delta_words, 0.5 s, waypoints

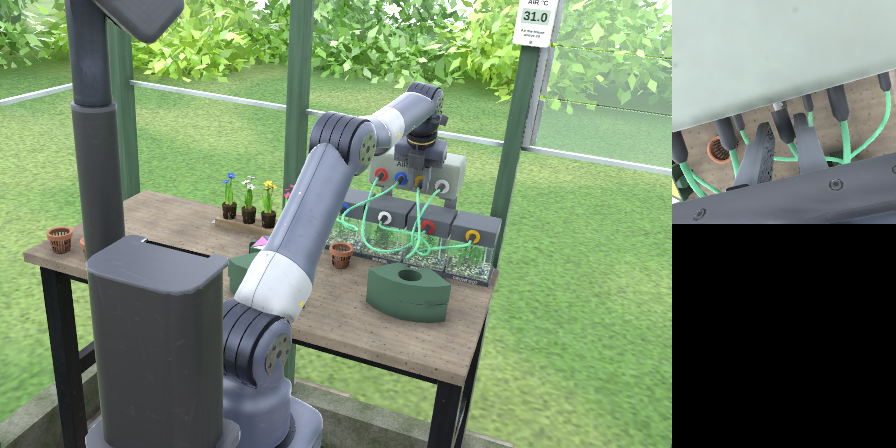R 230 508 1396, 11 95 28, 93 0 -36, 21. Base. Camera 746, 3 41 91, 100 -7 0

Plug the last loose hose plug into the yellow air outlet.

R left 7 up 3 near 20 tipaway 1 B501500500
